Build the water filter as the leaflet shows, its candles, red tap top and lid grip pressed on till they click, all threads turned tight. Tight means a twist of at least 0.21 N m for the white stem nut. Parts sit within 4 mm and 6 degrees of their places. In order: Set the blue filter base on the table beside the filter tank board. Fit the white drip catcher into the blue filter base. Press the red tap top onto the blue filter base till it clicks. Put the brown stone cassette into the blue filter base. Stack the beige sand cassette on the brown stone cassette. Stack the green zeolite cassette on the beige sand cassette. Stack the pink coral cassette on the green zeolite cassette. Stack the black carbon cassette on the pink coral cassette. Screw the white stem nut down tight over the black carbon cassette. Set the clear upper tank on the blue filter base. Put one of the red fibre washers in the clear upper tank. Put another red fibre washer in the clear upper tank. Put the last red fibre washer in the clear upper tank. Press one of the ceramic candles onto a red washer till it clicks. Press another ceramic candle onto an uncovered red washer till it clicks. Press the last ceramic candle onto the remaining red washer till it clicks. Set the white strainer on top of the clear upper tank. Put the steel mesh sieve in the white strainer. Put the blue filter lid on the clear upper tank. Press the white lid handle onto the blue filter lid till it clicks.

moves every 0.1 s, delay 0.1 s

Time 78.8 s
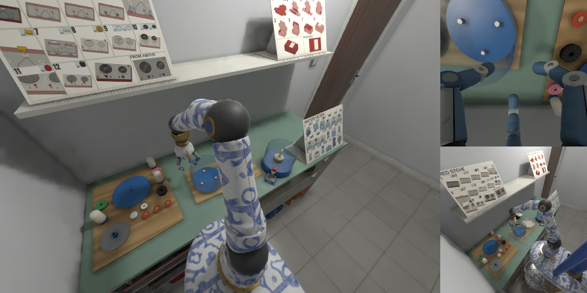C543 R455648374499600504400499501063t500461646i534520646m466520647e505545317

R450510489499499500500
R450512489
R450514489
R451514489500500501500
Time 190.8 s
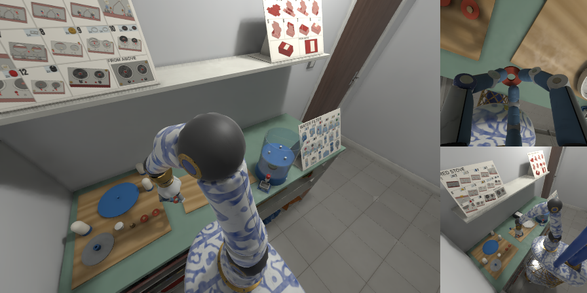C543 R457652332504600508592493539021t500481645i515508645m484509645e503535287

R549481519503515499500
R548481519503515499500
R548481520503515499500
R547481521503515500500
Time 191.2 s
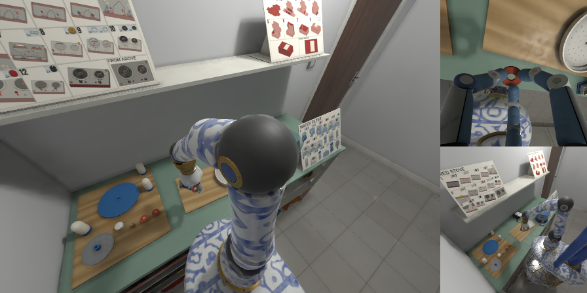C543 R476644340505599510598493519021t500481645i515508645m484509645e513533282

R547480522503515500500
R547480523503515499500
R547481523503515499500
R548481523503515500500
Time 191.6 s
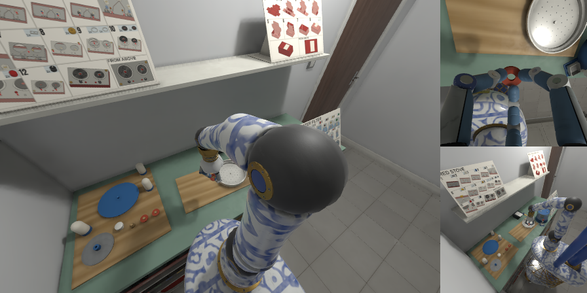C543 R499635350507599513600494494021t500481645i515508645m484509645e522533276

R547480523503515500500
R547480524504515500500
R547481525504515500500
R546481525503515500500
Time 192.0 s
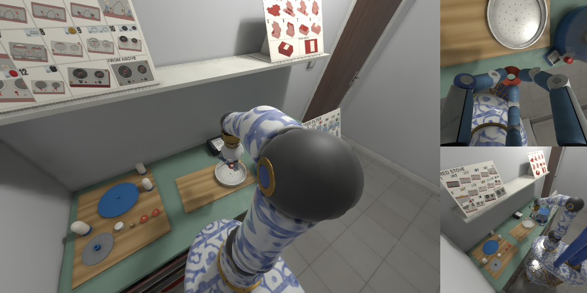C543 R517627359508598516596496474021t500481645i515508645m484509645e523533275

R546481526504515500500
R546481526504515500500
R546481526504515500500
R546481527504515501500
